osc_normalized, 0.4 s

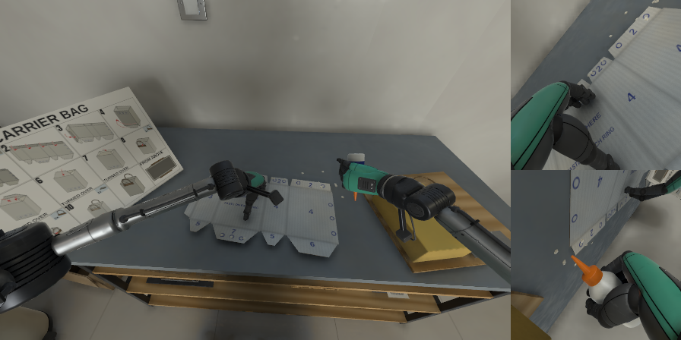R 577 -296 81, 87 -31 -38, 24 94 -23, 0, tips 14 35 122, 21 50 123, 4 48 122, -12 52 120, -28 88 110. L 521 1 14, 1 0 -100, -92 40 -1, 96, tips 15 12 123, 21 -106 124, 4 -105 125, -13 -107 121, -28 -104 102. Base. Head 0 34. Camera 168 -1 495, 71 0 -70, 0 -100 0

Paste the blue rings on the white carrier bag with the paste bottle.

[0.000, 0.000, 0.000, 0.000, 0.000, 0.000, 1.00, 0.000, 0.000, 0.000, 0.001, 0.009, 0.002, 0.000, 0.000, 0.000, 0.000, 0.000, 0.000, 0.000, 0.000, 0.000, 0.004, -0.004, 0.304, 0.000, 0.000, 0.000, -1.00, 0.000, 0.000, 0.000, 0.000, 0.000, 0.000, 0.001, -0.009, 0.000, 0.000, 0.000, 0.000, 0.000, 0.000, 0.000, 0.000, 0.000, 0.000, 0.000, 0.000]
